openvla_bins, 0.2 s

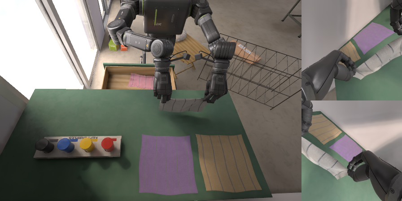R 63 -11 669, -4 56 83, 9 83 -55, 0, tips 16 40 122, 24 53 124, 6 52 123, -10 43 56, -22 42 51. L 265 -10 681, -8 56 83, 4 -83 56, 0, tips 16 -40 123, 24 -52 125, 6 -51 124, -10 -43 56, -22 -42 51. Base. Camera 1529, 6 -55 -83

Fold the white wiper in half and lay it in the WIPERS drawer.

126 128 128 128 128 128 0 128 128 128 128 128 128 128 128 128 128 128 128 128 128 128 126 128 128 128 128 128 0 128 128 128 128 128 128 128 128 128 128 128 128 128 128 128 136 94 128
